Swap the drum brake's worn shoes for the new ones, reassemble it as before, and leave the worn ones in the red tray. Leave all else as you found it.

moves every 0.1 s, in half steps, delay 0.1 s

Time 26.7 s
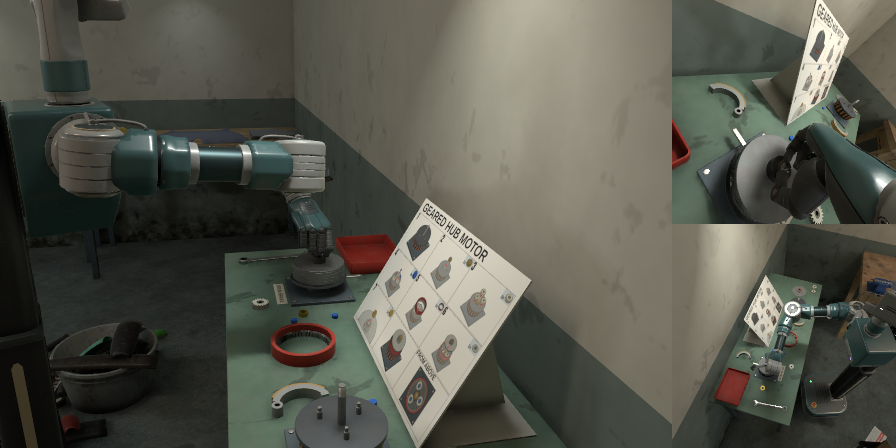C520 R486633554500600500568500427005t518532606i518560607m507544570r490540562l479539556e480564493

R500500498500394500500m500500497r500500497l500500498
R500500498500388500500m500500497r500500497l500500498
R502500498500386500500e524466416
R500500498498386500500m500500497r500501498l500501498
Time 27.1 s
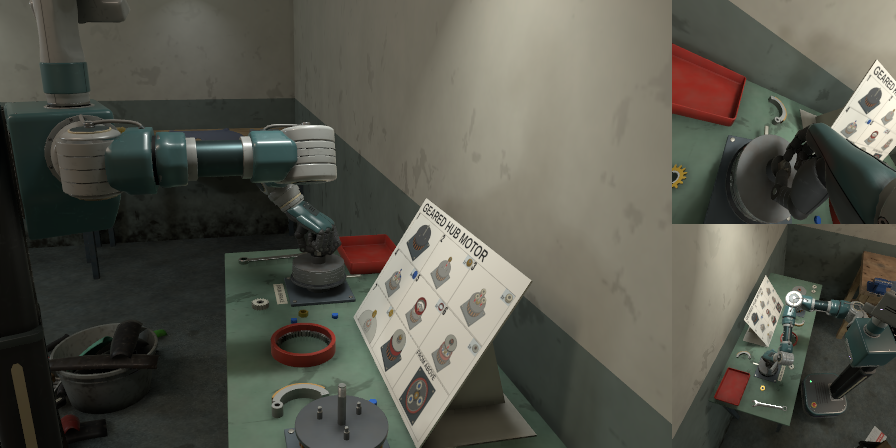C520 R486633554500600500600500500005t518532606i518560607m507544566r491540559l479540553e485556479

R500500498498388500500e515470407
R500500500500388500500
R498500500500392500500m500501499r499501499l500501499e503476424
R498500500502402500500
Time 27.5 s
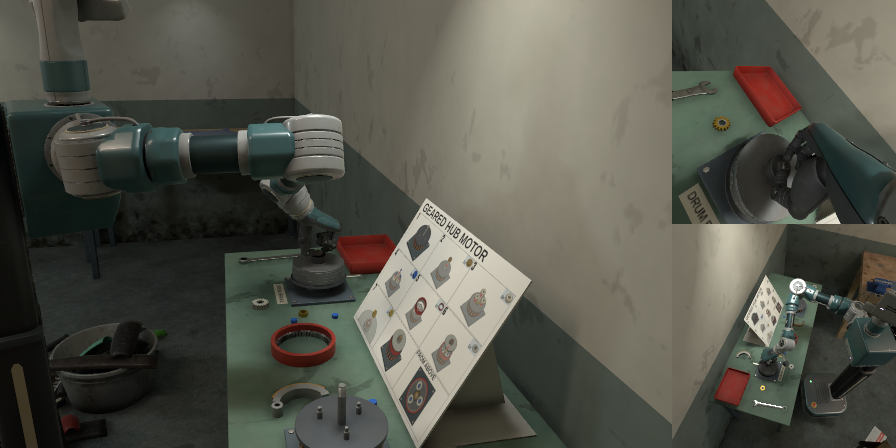C520 R487633554500600499568500573005t519533606i518561607m507544564r490541557l479541552e487550461

R496502500500412502500e497460474
R496502500500428502500r500502499
R496500500502446500500
R496500500502458500500
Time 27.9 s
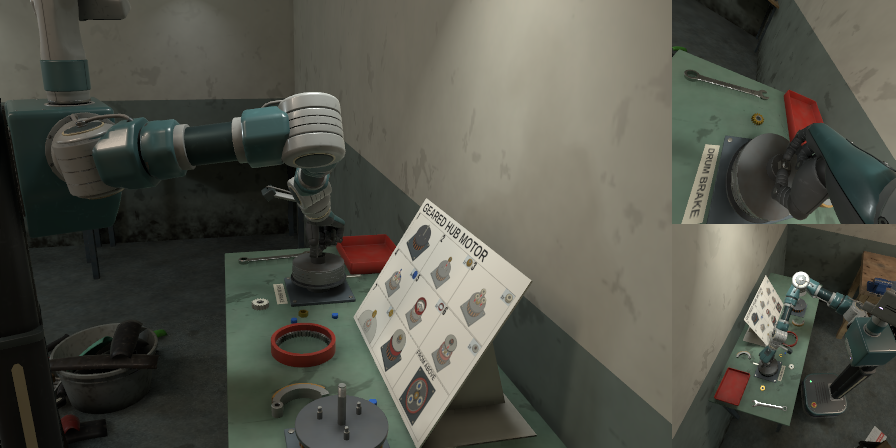C520 R487632554500600500520500598005t518533605i518561607m507545563r490543556l478542551e486542459

R498500500500462500500e499498506
R498500500500462500500e506540482
R498500500500462500500e509570469
R498502500500454500500
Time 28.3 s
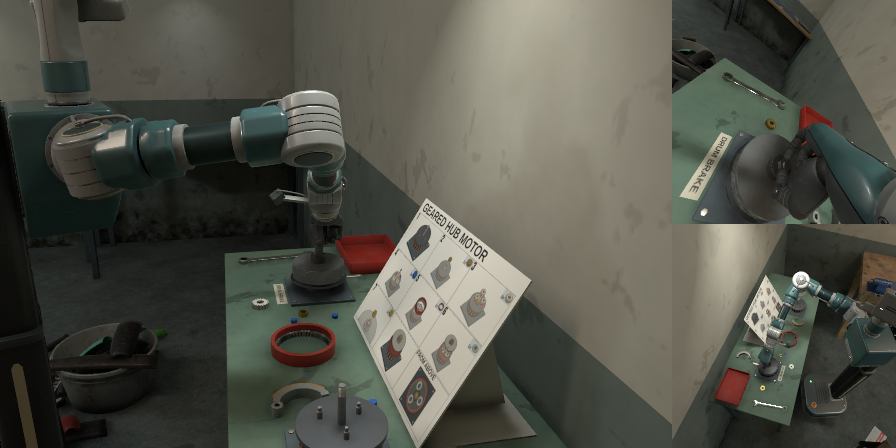C520 R487632554500600500491500600005t518533605i518561608m507545563r490543556l478541551e487547457

R496502500500442500500
R496502500500434502500
R496502500498426502500
R496502500498408500500e496548562
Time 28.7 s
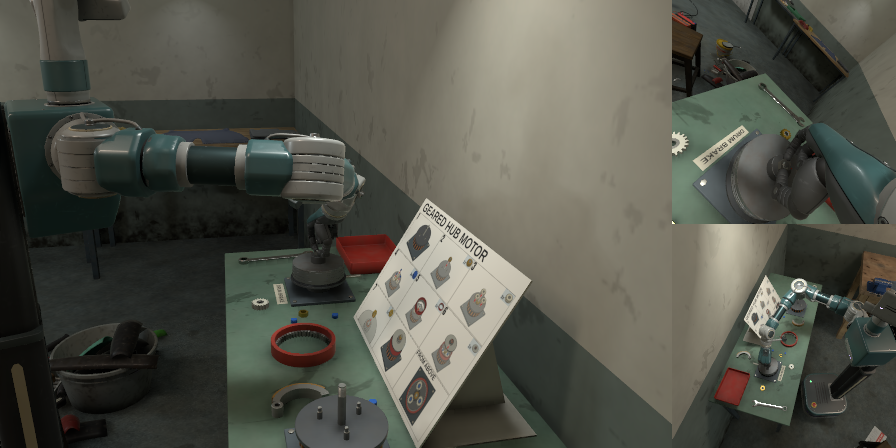C520 R487632555500600500446500584005t518533605i518561608m507545563r490543556l478541551e487561459

R494502499500392500500
R494502501500386502500t500505499e484522607
R492502499498386502500
R492500499498386500500e468504619
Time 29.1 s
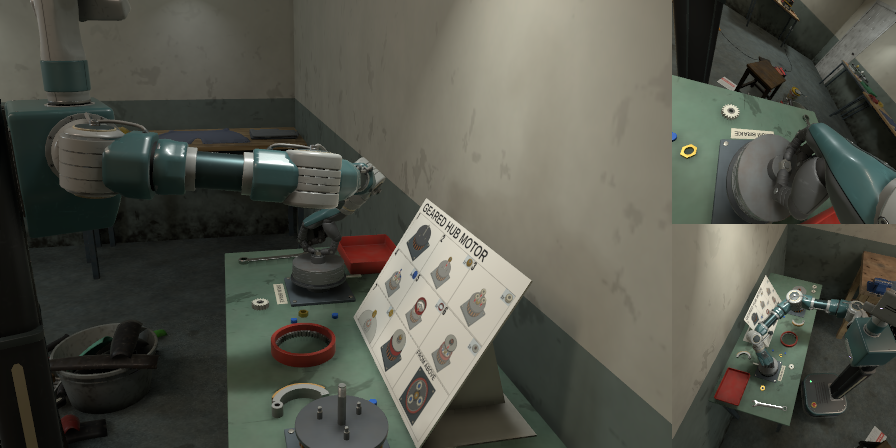C520 R486632555500600501402500518005t517533606i518561607m507545563r490543556l478541551e485566479

R492500499498386500500e461498611
R494500499498386498500t500507497i502491496e460496601
R492500499498388498500
R492500497498388498500e470484561
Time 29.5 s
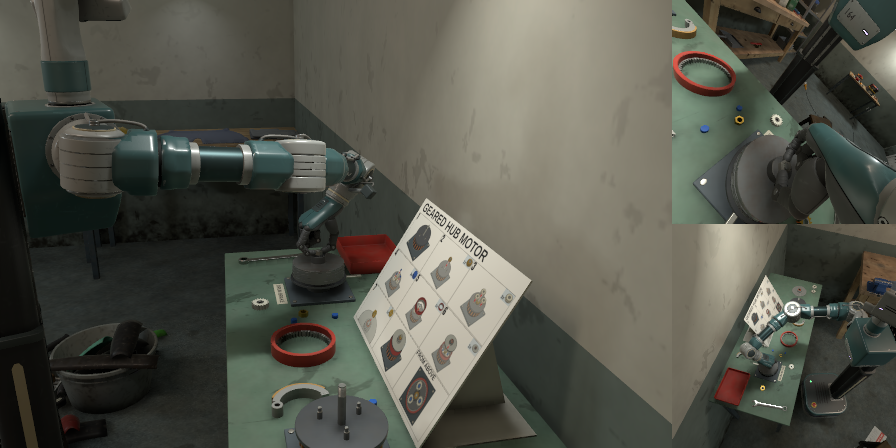C520 R485632555500600501421500439005t517532606i519560607m507545563r490543556l478541551e478565499

R492500497498404500500e478478540
R494500499498446500500e488492525
hold
R494500499t500507497i501493496
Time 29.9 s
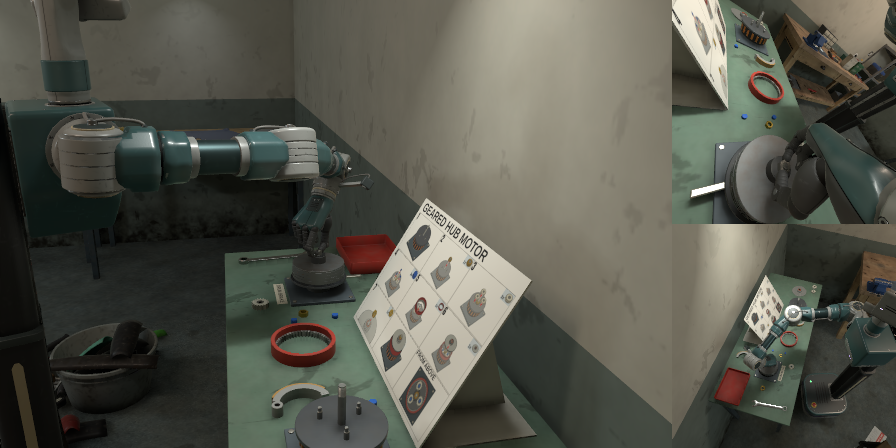C520 R485632554499600500455500411005t518532607i519559607m507545563r490543556l478541551e475562504

R494500499500500498500
Rt500506497
hold
Rt499504498i500496498
Rt500501500i500499500
Rt500499500i500501500
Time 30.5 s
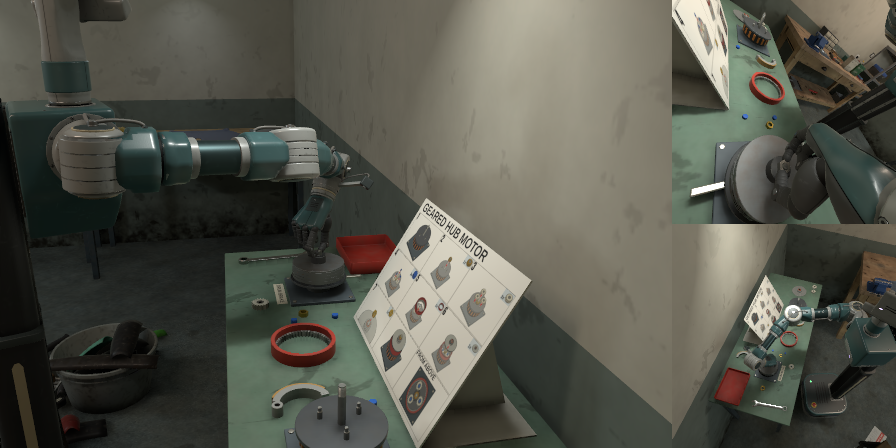C520 R485632554499600500456500410005t518532607i519559607m507545563r490543556l478541551e475562503

Rt500498500i500502500
Rt499498500i500502500
Rt499497500i500503500
Rt499495499i500505500m500499503r500499502l500499501
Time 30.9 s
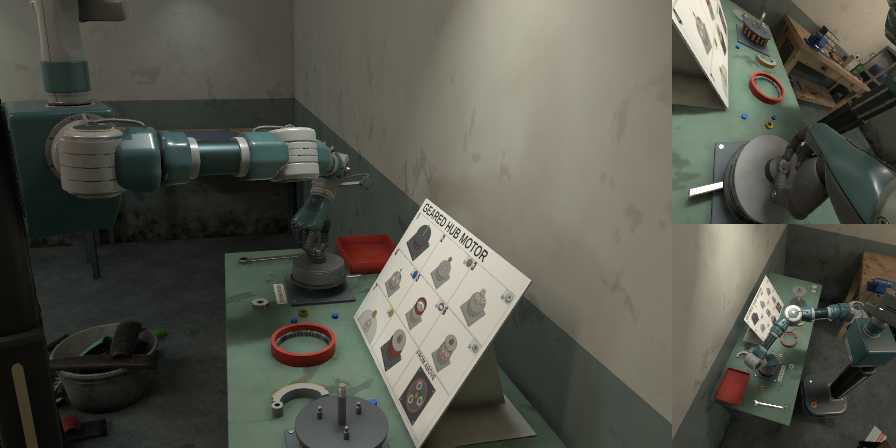C520 R485632554499600500456500410010t518529607i519562608m507545563r490543556l478541551e475562503

Rt499496499i499505500m500499507r500499504l500499503
Rt500499500m500498507r500497505l501497504
Rt500501500m500500506r500499506l501499505
Rm500500504
